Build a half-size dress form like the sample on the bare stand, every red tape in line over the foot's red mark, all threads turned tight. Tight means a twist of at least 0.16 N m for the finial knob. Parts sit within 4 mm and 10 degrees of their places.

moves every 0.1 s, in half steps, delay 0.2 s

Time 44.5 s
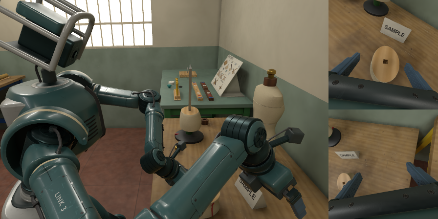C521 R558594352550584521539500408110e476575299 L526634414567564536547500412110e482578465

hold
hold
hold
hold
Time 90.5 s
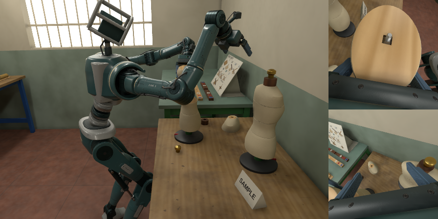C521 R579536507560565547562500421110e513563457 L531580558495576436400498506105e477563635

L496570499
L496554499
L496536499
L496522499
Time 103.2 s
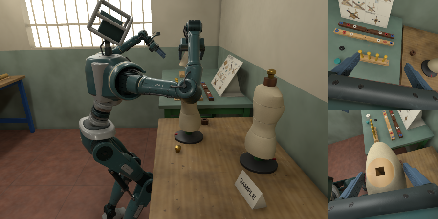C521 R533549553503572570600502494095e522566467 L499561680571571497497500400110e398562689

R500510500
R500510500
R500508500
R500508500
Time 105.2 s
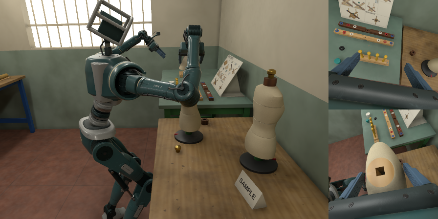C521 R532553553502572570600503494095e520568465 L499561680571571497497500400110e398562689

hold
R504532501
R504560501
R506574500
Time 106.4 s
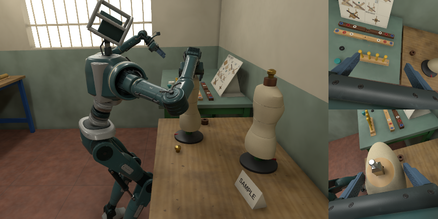C521 R532577553503571570600502494095e508571452 L499561680571571497497500400110e398562689

R502500500500500500500
hold
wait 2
R500500500
hold
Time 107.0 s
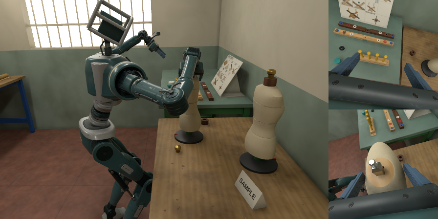C521 R532577553503571570600502494095e508571452 L499561680571571497497500400110e398562689

hold
hold
R500500500
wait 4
R500500500500500500515 L513518483500502502466
L526538461
L539554444501504504500
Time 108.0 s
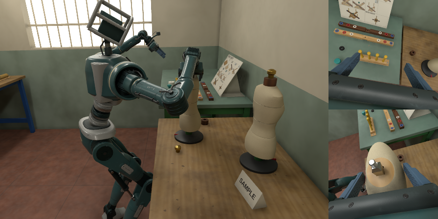C521 R532577553503571570600502494095e507571451 L499561680571571497497500400110e399562689

L544562435500504506500
L547566430500504506500
R500498498 L547568430500504506500
R503484482 L547568430501504504500
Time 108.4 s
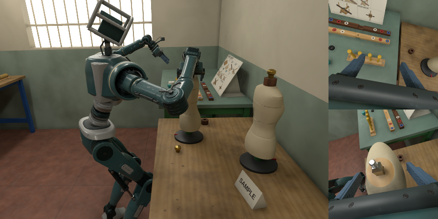C521 R532577553503571570600502494110e507571451 L508574667568574496494500400077e408565689

R505468464 L547568430501504504500
R504454452 L545568429500504506500e563514487
R509444449500502500500 L547568430500506506500
R531442459500510500500 L547566430501506504500
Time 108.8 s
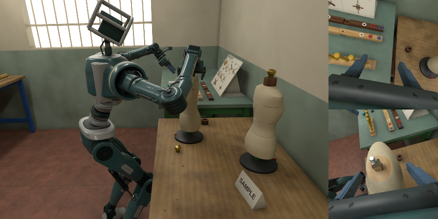C521 R532570546503571570600502493110e504567448 L521591650563577494491500400076e423569687

R558444474500518500500 L547568430501504504500
R579446489502522499500 L549568430500504506500
R589450498502526499500 L547568430500504506500
R593452501502528499500 L545566429500504506500
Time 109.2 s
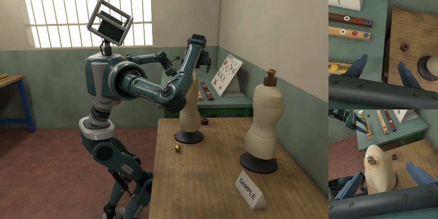C521 R542559540510571570599501484110e509569453 L530604637560580493488500401076e438574680

R593452499502528499500 L547566431501504504500
R593452493502530499500 L547566431501504504500
R589452484503532497500 L547568431500504506500
R579456467503534497500 L547566431500504506500e558522436
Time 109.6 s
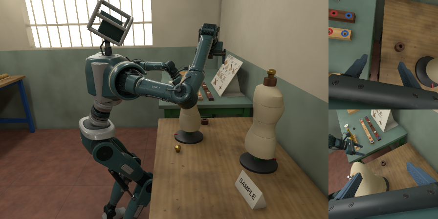C521 R562548539525569568593501464110e520567465 L541619621556582492485500401076e453581669

R568462451503536497500 L547566430501504504500
R550468432503536497500 L547564431501504504500
R533476420503536497500 L543562437501504504500
R517484409503534497500 L534548449501504504500
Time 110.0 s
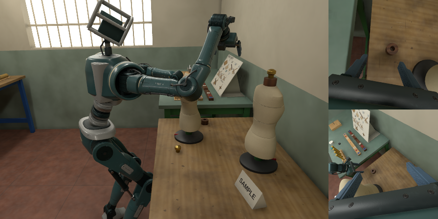C521 R578539531543567561582501442110e522562468 L552634606552585490482500402076e465586654

R503490408501530496500 L524534465
R495496424501522496500 L513516483
R493500449500514498500
R494500474500508500500
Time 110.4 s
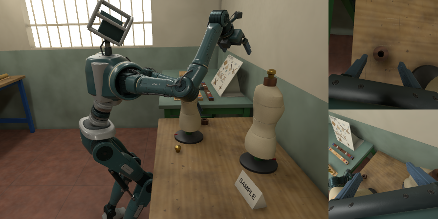C521 R581536511558565550565500424110e515562459 L558644596549587490480500402076e470590643

R498500491
hold
hold
L509524506
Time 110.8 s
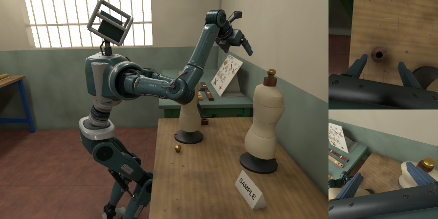C521 R580536506560564547562500421110e513563457 L559644596549586490480500402076e470590643

L515546512
L518554509
L519548505
L520540501
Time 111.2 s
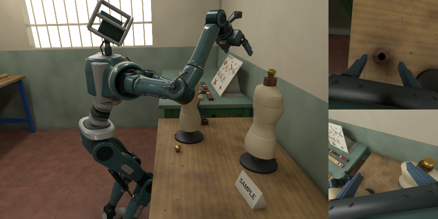C521 R580536506560564547562500421110e513563457 L562653598549587489480500402076e470593639

L517534498
L511520497
hold
hold
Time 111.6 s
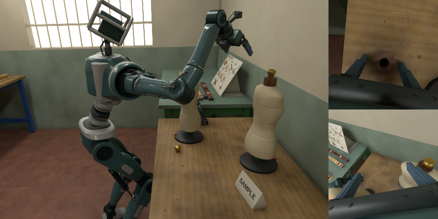C521 R580536506560564547562500421110e513563457 L565659598549587489480499402076e472596633

L500498500500500500460
L500500500500500500460
L500500500500500500460
L500500500500500500460
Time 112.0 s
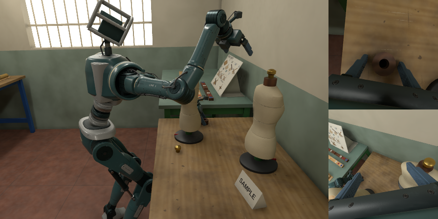C521 R580536506560564547562500421110e513563457 L565659598549586489480499402061e472596633

L500500500500500500460
L500500500500500500460
L500500500500500500490
L500500500500500500490
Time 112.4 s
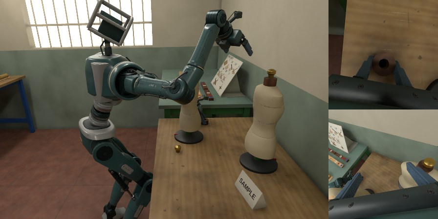C521 R580536506560564547562500421110e513563457 L565659598549586489480500402048e472596633

L500500500500500500490
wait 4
L500470500
L500440500500502500500
L501414502502504500500
L500398500500508500500
L502390500500510500500
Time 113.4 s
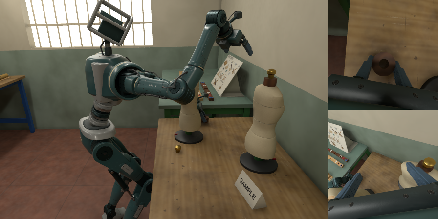C521 R580536506560564547562500421110e513563457 L565647598549586489478500402048e472590637

L500392500500512502500
L500392500500514502500
L502390500500514500500
L502390500500514500500
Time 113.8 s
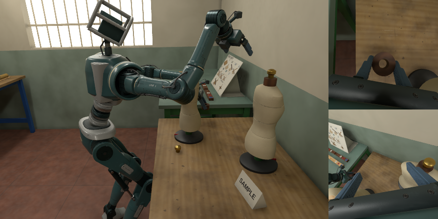C521 R580536506560564547562500421110e513563457 L565626598548587485471500404048e474579642

L500392500502514500500
L500392498502514500500
L502392499500514500500
L502390500500514500500
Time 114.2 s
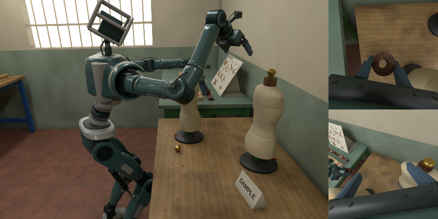C521 R580536506560564547562500421110e513563457 L565602597546587480460500408048e475567641

L500392500500512500500
L497392497500512500500
L493392494500514500500
L482396481500514500500
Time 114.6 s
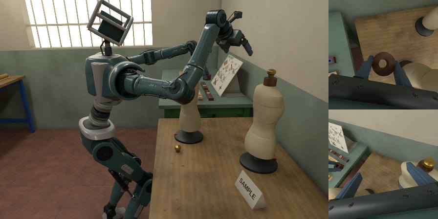C521 R580536506560564547562500421110e513563457 L565577597544586475451500413048e476553636

L469404467500514500500
L456414454500514500500
L444428444500514500500
L433450433500514500500
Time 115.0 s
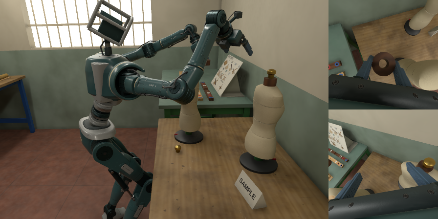C521 R580536506560564547562500421110e513563457 L559555592541586470441500419048e474541630

L426468427500516502500
L422486424500516502500
L426502427498514500500
L441508441498510500500
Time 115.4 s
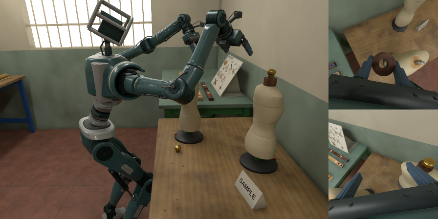C521 R580536506560564547562500421110e513563457 L544545577537587466432500426048e473538632

L457506458500508502500
L477502478
hold
L500500500
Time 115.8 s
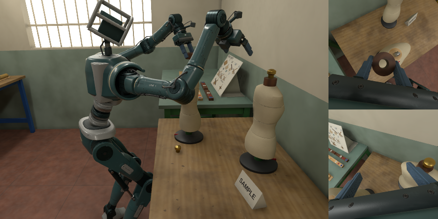C521 R580536506560564547562500421110e513563457 L532546565534587464427500431048e473539633

hold
L501502496
L502502476
L503502455
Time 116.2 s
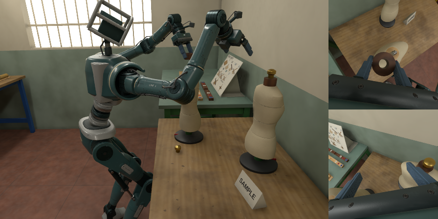C521 R580536506560564547562500421110e513563457 L532546565534587464427500431048e473539633

L502502445
L501506447
L501514463498500500500
L501518482
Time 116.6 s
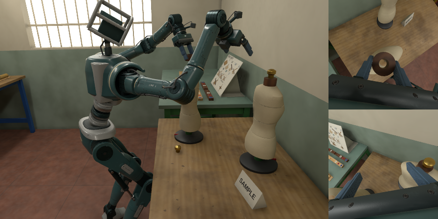C521 R580536506560564547562500421110e513563457 L533548553534587464427500431048e474537624

L500514494
hold
hold
hold
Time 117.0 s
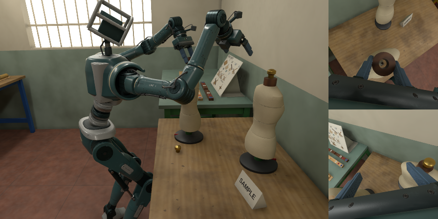C521 R580536506560564547562500421110e513563457 L533550551534586463427500431048e475539624

L500502500
L500506502
L500508502
L500508500
L500510500
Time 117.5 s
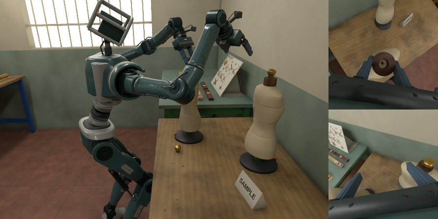C521 R580536506560564547562500421110e513563457 L533551551534586463427500431048e475539624

L500510500
L500510500
L500510500e504514501
L500510500
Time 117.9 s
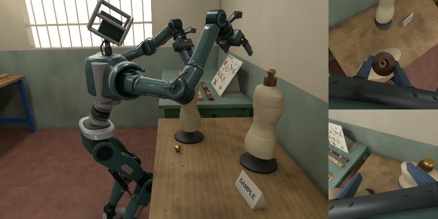C521 R580536506560564547562500421110e513563457 L533553551534586463427500431048e475541625

L500510500
L500510500
L500510500
L500510500
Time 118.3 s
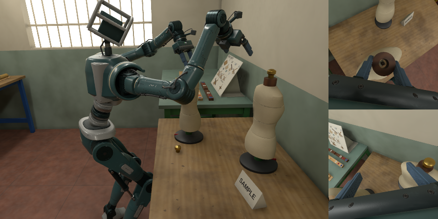C521 R580536506560564547562500421110e513563457 L533556551534587463427500431048e476543625

L500510500
L500508500
hold
hold
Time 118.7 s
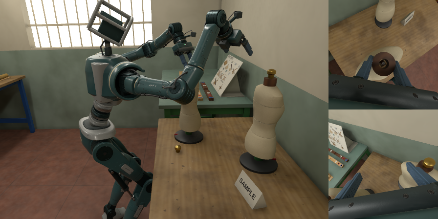C521 R580536506560564547562500421110e513563457 L533558551534587463427500431048e476544626

hold
L498506500
L498516500
L498520500
L498518500
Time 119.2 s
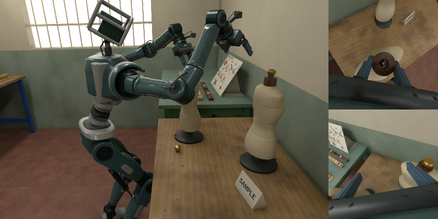C521 R580536506560564547562500421110e513563457 L533559551534586463427500431048e476545627

L498510500
hold
hold
L498500500500502500528
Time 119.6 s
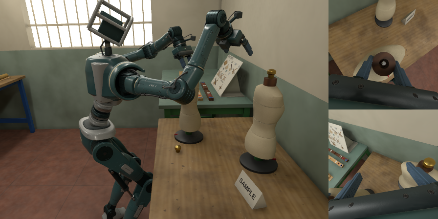C521 R580536506560564547562500421110e513563457 L533562551534586463428500431048e477546627

hold
hold
hold
hold
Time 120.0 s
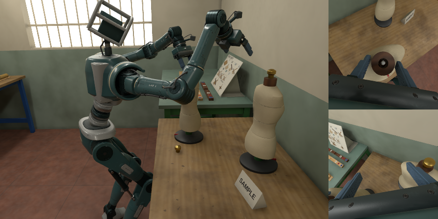C521 R580536506560564547562500421110e513563457 L532562551534586463427500432071e476546628

hold
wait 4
L497488505
L488466515
L479450534500496500500
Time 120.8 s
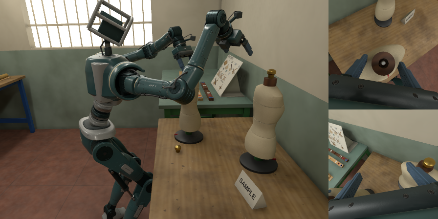C521 R580536506560564547562500421110e513563457 L532561552534586463427500432076e476546628

L472450553498494500500
L473464572499490498500
L477488591499486496500
L476504599497482495500
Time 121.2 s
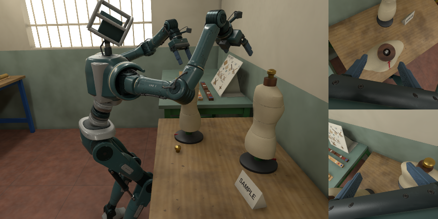C521 R580536506560564547562500421110e513563457 L527551563537586464430500428076e472542637

L477508604497482495500
L477508604497482495500
L477508604497482495500
L477510604497482495500
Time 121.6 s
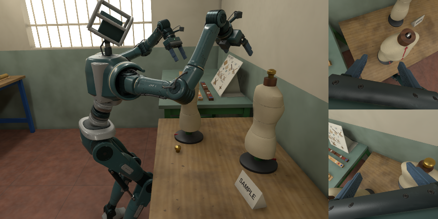C521 R580536506560564547562500421110e513563457 L521552585546583468441502420076e463546656

L477510604499480496500
L477510604499480496500
L477508604497482495500
L477508604497482495500
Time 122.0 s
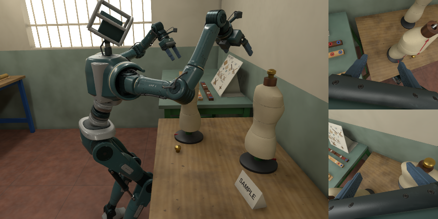C521 R580536506560564547562500421110e513563457 L515555611554580475455502411076e450552672

L477508604499482496500
L477508604499482496500
L477508604497480495500
L477508606497480495500
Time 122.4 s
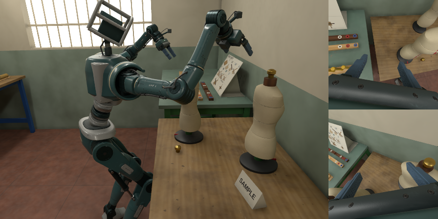C521 R580536506560564547562500421110e513563457 L511556631560577480466502406076e434558682

L477510606499482496500
L477510606499482496500
L477510606498480493500
L475508603498480493500
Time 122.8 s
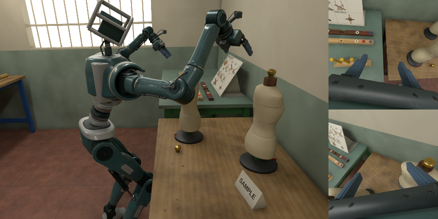C521 R580536506560564547562500421110e513563457 L506558654565575488480501402076e417563688

L476508601499482496500
L480508586499484496500
L485506566499488498500
L491504541499492498500
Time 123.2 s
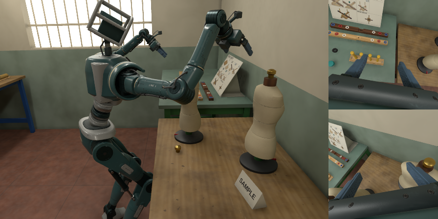C521 R580536506560564547562500421110e513563457 L500560675570571496493500400076e404566689

L497502518
hold
hold
B499500499
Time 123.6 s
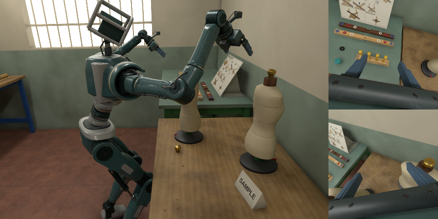C521 R580536506560564547562500421110e513563457 L499560680571570497497500400076e401567689

B495502490
B488506473
B480509455
B474512444
B472513441
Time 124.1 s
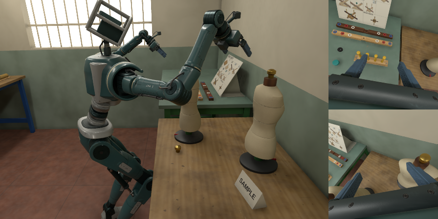C521 R574536498563565544557500418110e500563450 L502561676570571494491500400076e406567690

L498500500 B474512445
B479509455
B487506472
hold
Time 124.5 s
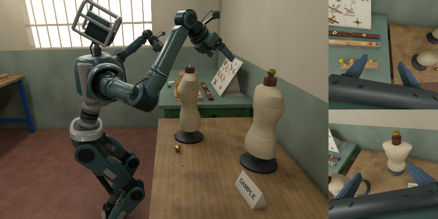C521 R548535471569564533542500409110e469563437 L508560659568571482474500403076e416567690

hold
hold
hold
hold
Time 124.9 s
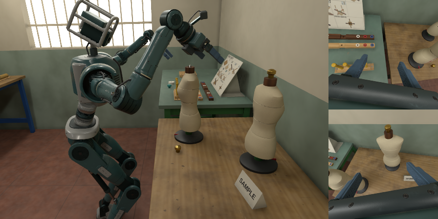C521 R543536468570564530540500408110e466563437 L510561656568571480471500404076e417567690

hold
hold
R486496524498502504460
R470492550496504510460
